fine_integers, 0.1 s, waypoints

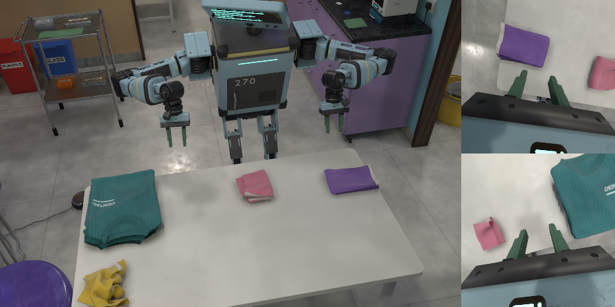R 436 -385 1071, 37 -4 -93, -11 -99 0, 44. L 434 257 1027, 34 0 -94, -2 -100 0, 44. Base. Camera 1811 -355 2172, -75 10 -65, 17 99 -5
43648,-38452,107073,30594,-1650,5947,4362,43423,25713,102731,-30936,278,-5421,4373,0,0,0

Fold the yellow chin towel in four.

43685,-38551,107032,30606,-1653,5944,4362,43477,25614,102731,-30996,269,-5427,4373,2867,-7143,-30
